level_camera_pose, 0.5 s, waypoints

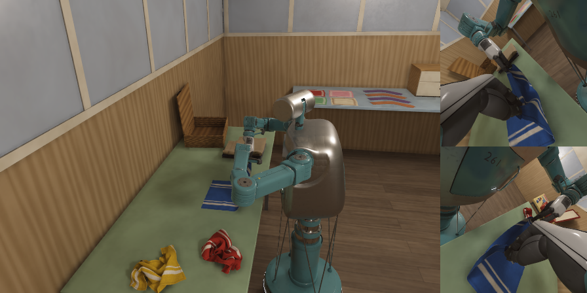R 126 866 1623, -17 98 4, -5 3 -100, 0, tips 13 44 124, 21 45 124, 2 50 127. L 84 850 1433, -8 100 2, -5 1 -100, 0, tips 14 -41 125, 22 -52 126, 5 -52 126. Base. Camera 1040, -1 43 90, 100 3 0
R531717656483598504495503400000t500500500i500500500m500500500 L521712608492600502495501400000t500500500i500500500m500500500 B500500500

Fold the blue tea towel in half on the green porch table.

R523722658483598504495503400000t508536479i497478487m503484491 L511718610491600502495502400000t506462478i496528484m499514492
